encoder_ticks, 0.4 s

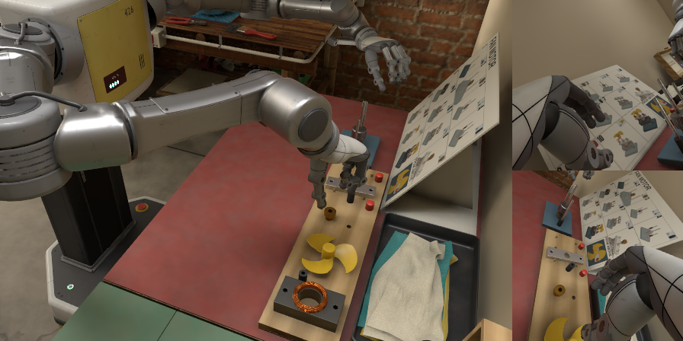R joints 84 66 -77 106 97 -48 -4, 682 -170 143, 6 -3 -100, 49 87 0, 51, tips 13 17 134, 26 84 135, 7 85 136, -11 43 71. L joints 26 68 -18 102 124 -28 -43, 690 325 119, 45 -58 -69, -54 43 -72, 39, tips 14 -23 134, 25 -79 136, 7 -79 135, -11 -80 132. Torso joints 563. Base. Camera 785 -778 677, -30 72 -63, 92 39 1
3009,2795,1176,3255,3148,1504,2002,51,13,17,134,26,84,135,7,85,136,-11,43,71,2338,2821,1848,3203,3462,1734,1554,39,14,-23,134,25,-79,136,7,-79,135,-11,-80,132,563,0,0,2048

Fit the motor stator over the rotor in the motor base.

2950,2818,1250,3122,3362,1397,1591,59,12,14,134,25,87,135,7,89,136,-11,43,71,2338,2821,1848,3203,3462,1734,1554,39,14,-23,134,25,-79,136,7,-79,135,-11,-80,132,564,0,0,2048
